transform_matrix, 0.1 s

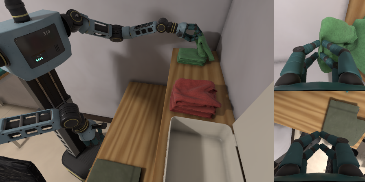R 475 -140 305, 7 24 -97, 52 -84 -17, 0, tips 19 -5 130, 19 8 131, -19 7 130, -19 -6 131. L 698 585 546, 95 26 -19, -18 -5 -98, 0, tips 19 12 130, 19 -4 131, -19 -8 132, -19 7 132. Base. Camera 835 -356 921, -39 63 -67, 87 49 -5
right matrix: 0.850 0.522 0.074 0.475 0.493 -0.837 0.239 -0.140 0.187 -0.166 -0.968 0.305; gripper: 0.000; thumb: 0.019 -0.005 0.130; index: 0.019 0.008 0.131; middle: -0.019 0.007 0.130; ring: -0.019 -0.006 0.131
left matrix: 0.267 -0.183 0.946 0.698 -0.964 -0.054 0.262 0.585 0.003 -0.982 -0.190 0.546; gripper: 0.000; thumb: 0.019 0.012 0.130; index: 0.019 -0.004 0.131; middle: -0.019 -0.008 0.132; ring: -0.019 0.007 0.132
base: 0.000 0.000 0.000

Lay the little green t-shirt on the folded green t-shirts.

right matrix: 0.850 0.522 0.075 0.475 0.493 -0.837 0.239 -0.140 0.188 -0.166 -0.968 0.305; thumb: 0.019 -0.003 0.129; index: 0.019 0.004 0.129; middle: -0.019 0.003 0.129; ring: -0.019 -0.002 0.129
left matrix: 0.268 -0.218 0.938 0.681 -0.964 -0.059 0.261 0.581 -0.001 -0.974 -0.226 0.533; thumb: 0.018 -0.013 0.116; index: 0.019 0.032 0.101; middle: -0.019 0.032 0.101; ring: -0.019 -0.032 0.101
